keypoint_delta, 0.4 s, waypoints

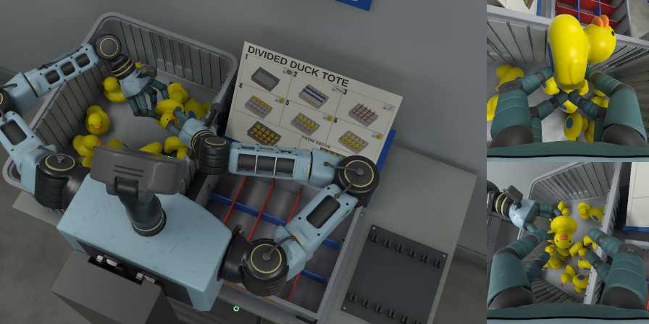R -153 1371 731, -34 62 71, 82 56 -11, 54, tips 18 -35 131, 19 35 131, -19 35 131, -19 -35 131. L -245 1471 816, 52 73 -44, -39 -26 -88, 34, tips 19 25 130, 19 -26 131, -19 -6 126, -19 7 126. Base. Camera 1699, -1 91 41, 100 1 0

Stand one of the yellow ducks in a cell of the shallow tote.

R485511496491468512492483520t500500500i500500500m500500500r500499500 L496487488537448489510467455t500486496i500523492m500502499r500497499 B500500500
